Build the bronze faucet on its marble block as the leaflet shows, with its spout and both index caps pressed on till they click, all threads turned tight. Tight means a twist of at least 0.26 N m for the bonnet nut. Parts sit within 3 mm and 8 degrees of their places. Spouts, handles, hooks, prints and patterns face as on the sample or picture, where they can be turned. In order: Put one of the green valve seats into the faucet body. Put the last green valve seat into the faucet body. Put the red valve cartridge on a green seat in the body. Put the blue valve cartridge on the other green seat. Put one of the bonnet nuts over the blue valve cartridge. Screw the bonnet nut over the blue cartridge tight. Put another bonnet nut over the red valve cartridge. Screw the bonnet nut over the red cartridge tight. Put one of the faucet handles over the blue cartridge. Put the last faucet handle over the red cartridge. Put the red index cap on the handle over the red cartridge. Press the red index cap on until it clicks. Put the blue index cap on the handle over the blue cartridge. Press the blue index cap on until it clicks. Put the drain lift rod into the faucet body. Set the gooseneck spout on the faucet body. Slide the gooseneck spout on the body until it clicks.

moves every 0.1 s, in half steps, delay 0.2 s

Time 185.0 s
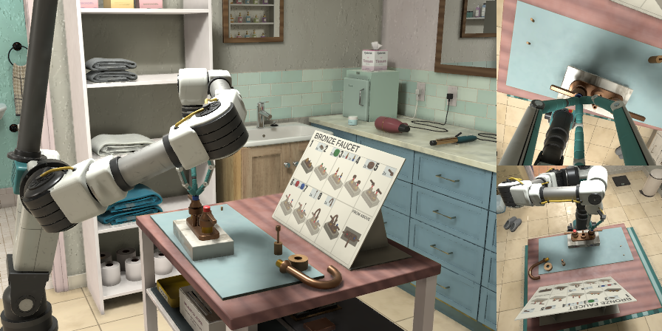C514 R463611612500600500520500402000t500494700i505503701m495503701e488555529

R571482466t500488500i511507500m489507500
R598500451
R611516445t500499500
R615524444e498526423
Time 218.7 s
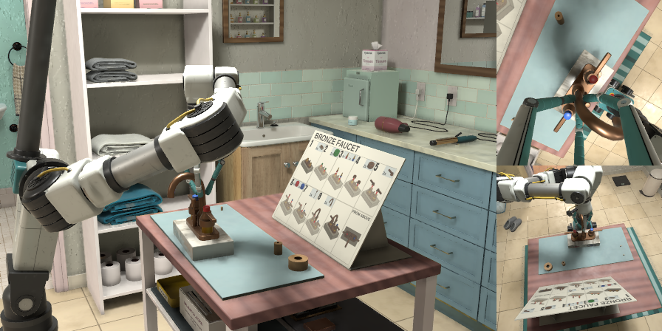C514 R468608600500600500409500458016t500486700i512507699m488507699e485553516

Rt500522491
Rt500524490i470482484m529482484
Ri469481483m531481484
Rt500525490
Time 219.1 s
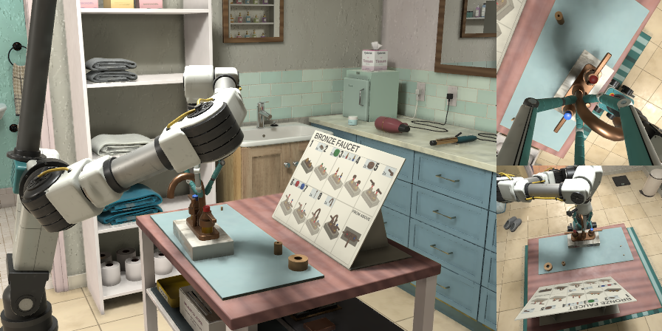C514 R468608600500600500409500458013t500488698i512507699m489507699e485553516

Ri468481483
Rm531481483
hold
hold
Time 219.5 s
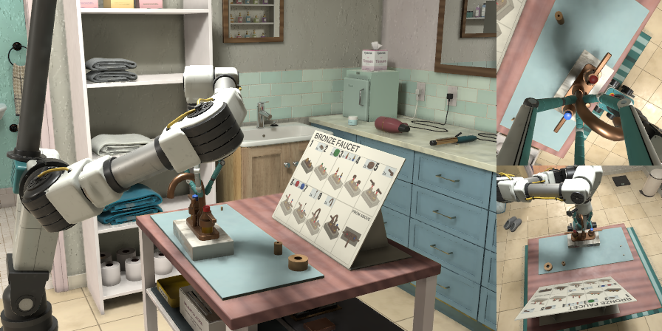C514 R468608600500600500409500458013t500488698i511507699m489507698e485553516

hold
R500500503
hold
hold
hold
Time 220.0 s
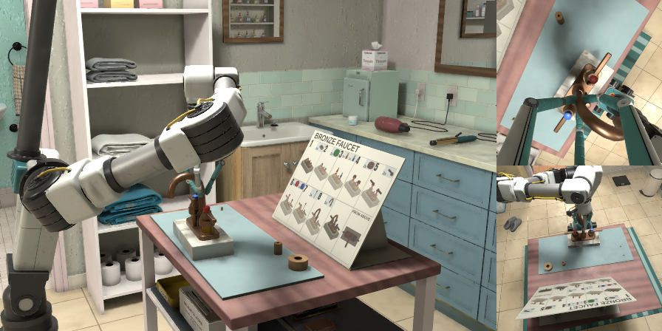C514 R468608600500600500409500458013t500488698i511507699m489507698e485553516

hold
R503500503
R504500505t500535483i456474472m544474473
R505500506t500539480i451471467m548471468
R505502506500496500500t500540480i450471466m549471467
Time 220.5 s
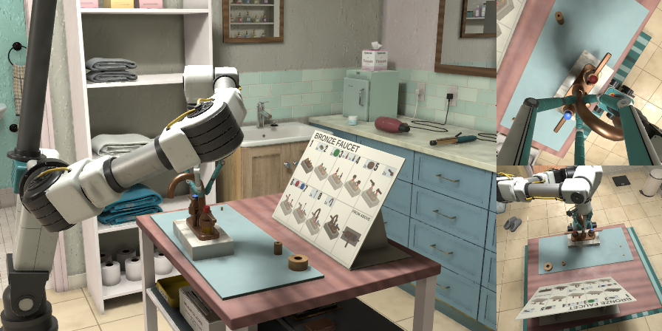C514 R468608600500600500409500458013t500488698i511507699m489507698e485553516

R504502505500470500500i450470466
R504502505500440500500m549470466
R504502505500418500500
R504502505500408500500e504512492
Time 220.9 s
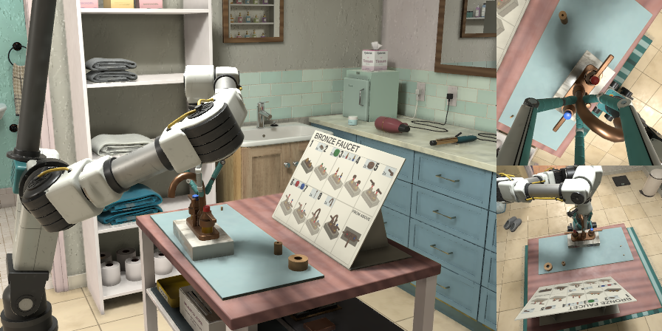C514 R469608601500600500411500454012t500489698i511507698m489507698e485553517

R501502504500406500500
R501502504500406500500
R501502504500406500500
R501500504500406500500e504510492
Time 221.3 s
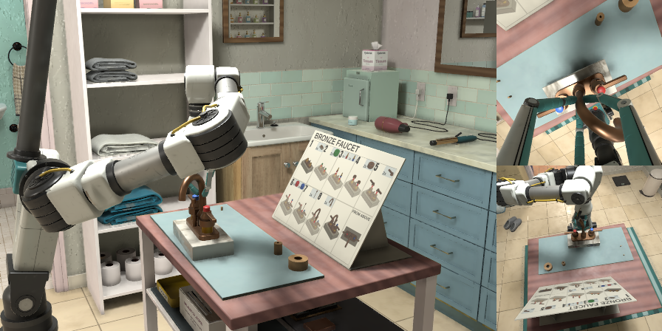C514 R469608601500600500450500413012t500489698i511507698m489507698e487556518

R503500503500406500500
R501500504500406500500e498498488
R501502504501404502500e493490482
R501502504500404500500
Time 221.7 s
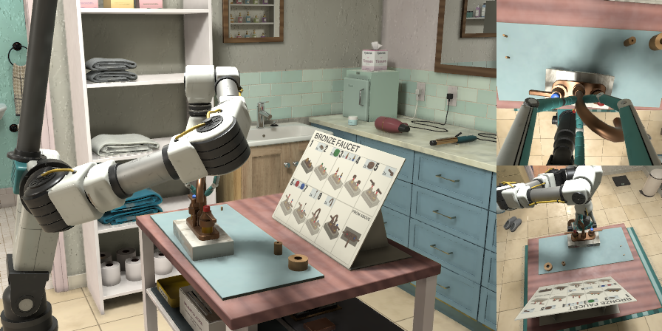C514 R469608601500600500503500400012t500489698i511507698m489507698e489560519

R500502503500406500500e500496487
R501502504500406500500e494490484
R504502505500406500500e493488482
R501500504501406502500
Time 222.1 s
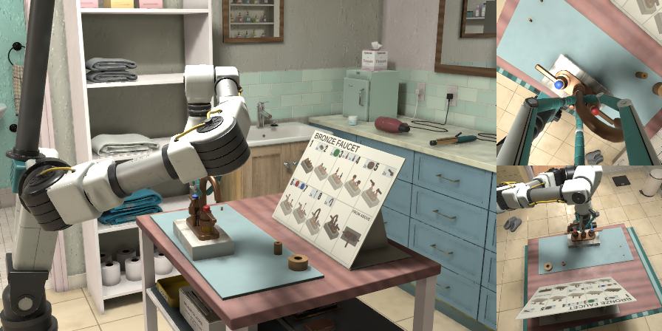C514 R469608601501600500549500413012t500489698i511507698m489507698e489560519

R500500503500406500500e499502490
R501502504498404501500t500538481i450470465e496490485
R501502504500404500500
R500502503500406500500e497496487
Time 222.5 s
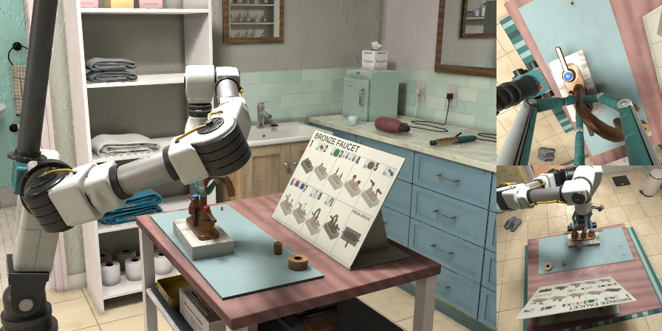C514 R469608601500600500591500458012t500489698i511507698m489507698e489561519

R500502503500406500500e494492484
R503502503498410501500e493486485
R500500503498436501500
hold
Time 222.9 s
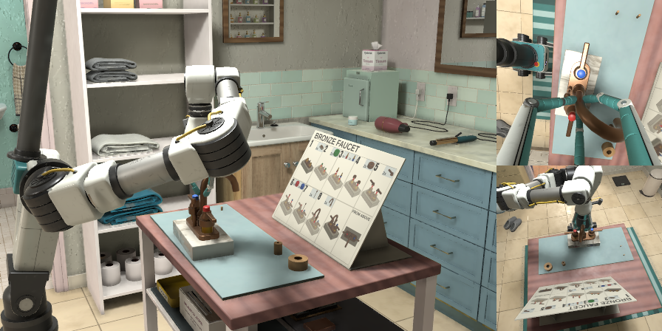C514 R469608601500600500599500512012t500489698i511507698m489507698e489561519

hold
hold
hold
hold
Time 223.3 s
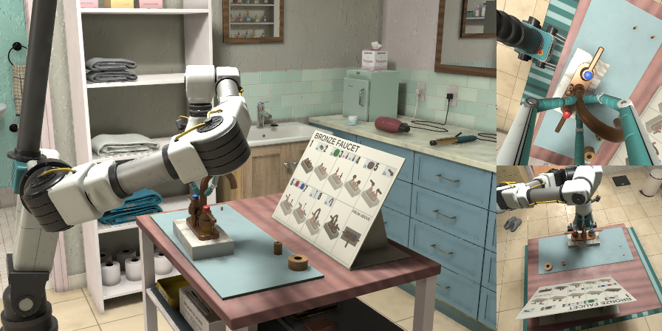C514 R469608601500600500595500532012t500489698i511507698m489507698e489560519

Rm550471466
hold
R500502503
R498502504
R497504503
R498506504
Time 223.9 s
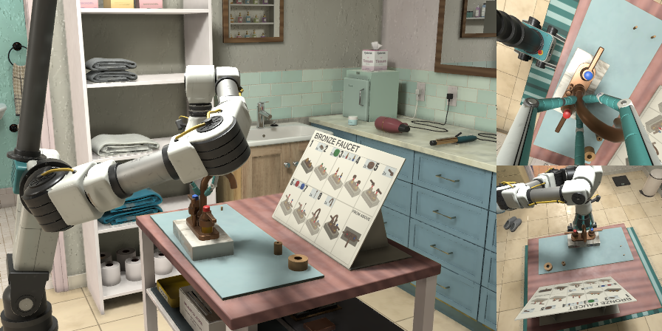C514 R469608601500600500595500532012t500489698i511507698m489507698e489560519

R500510503
R500512503
R500514503
R503518503
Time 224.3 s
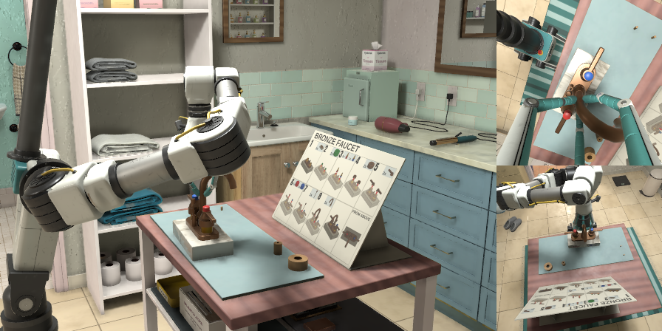C514 R469608601500600500595500532012t500489698i511507698m489507698e489560519

R503522503
R503526503
R503526503t500537482
R503526503t500540479i451471468m548471468
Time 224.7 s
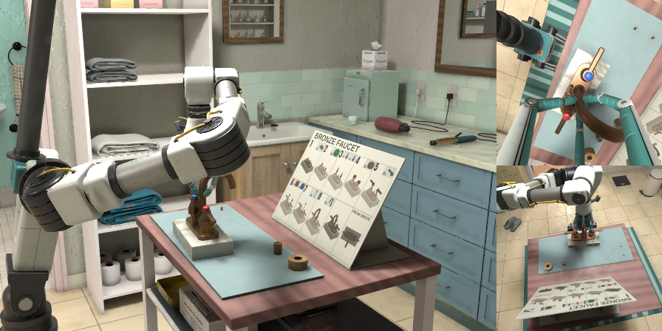C514 R468609601500600500595500532012t500489698i511507698m489507698e489560519

hold
hold
R504520505t500521491i473484487m527484487
R504514505t500499500i500499500m501500500e496490485
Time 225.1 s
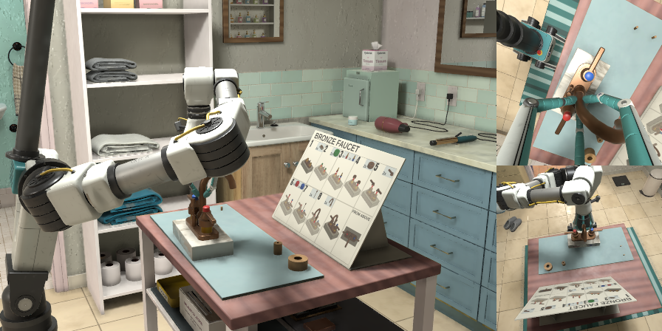C514 R468609601500600501595499532012t500490697i511507698m489508698e489561518

R503506503t500499500i501500500m500500501
R503502503t500499500m499500500
R501500504t500499500i501501500m499501500
Rt500498500i502501500m499501500
